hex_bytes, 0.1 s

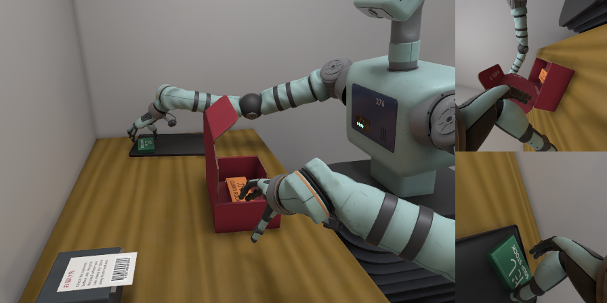R -306 440 1116, -10 91 41, -97 0 -26, 69, tips 12 -1 105, 18 80 105, 3 80 105. L 45 366 522, -46 87 19, 11 26 -96, 81, tips 13 11 103, 18 -89 104, 3 -90 105. Base. Camera 481, 0 40 91, 100 0 0

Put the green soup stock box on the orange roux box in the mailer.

800800800800800800261800800800800800800800800800800800800800800800000800800800800800800800800800800800800
